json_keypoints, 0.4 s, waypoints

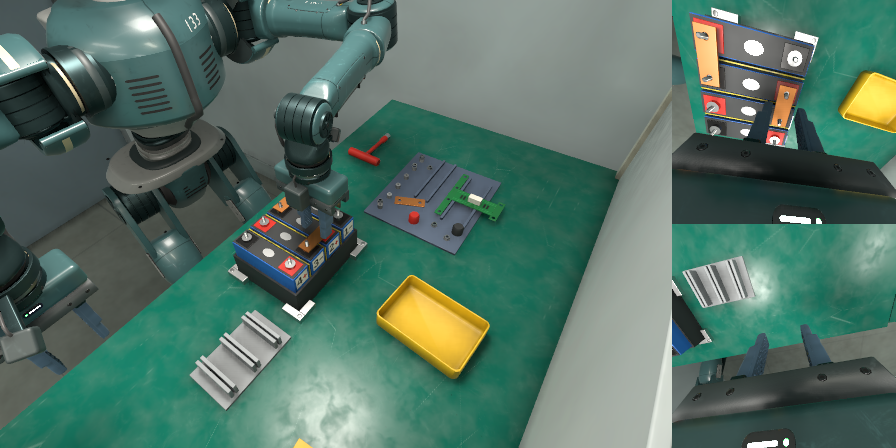R 400 -372 991, 0 0 -100, 8 -100 0, 46. L 456 -7 937, 0 0 -100, 100 7 0, 32. Base. Camera 791 -312 1425, -47 49 -73, 76 65 -4
{"right": {"points": [400.1, -371.5, 1111.4, 397.5, -339.1, 991.3, 403.0, -404.7, 991.5]}, "left": {"points": [456.3, -6.9, 1056.7, 482.1, -5.1, 936.6, 430.0, -8.8, 936.8]}, "base": [0.0, 0.0, 0.000]}

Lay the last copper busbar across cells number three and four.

{"right": {"points": [400.0, -371.3, 1111.5, 397.4, -338.9, 991.4, 402.8, -404.5, 991.6]}, "left": {"points": [462.2, 51.5, 1069.0, 486.7, 62.7, 948.8, 435.8, 39.1, 949.3]}, "base": [-0.1, 0.0, 0.000]}
